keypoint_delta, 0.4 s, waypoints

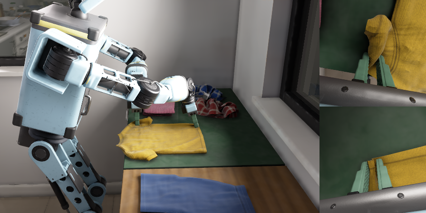R 176 716 1525, 30 95 1, 4 0 -100, 16. L -110 718 1552, 1 100 0, 5 0 -100, 16. Base. Camera 1533, 0 38 93, 100 0 0

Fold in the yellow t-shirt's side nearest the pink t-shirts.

R501502494499500493499500510 L500503495499500510500500493 B500500500
